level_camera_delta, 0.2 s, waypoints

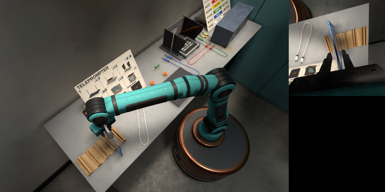R -189 847 330, -2 100 -2, -69 -2 -72, 32. Base. Camera 1058, 0 84 54, 100 0 0

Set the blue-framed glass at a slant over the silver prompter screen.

R501531501 B500500500
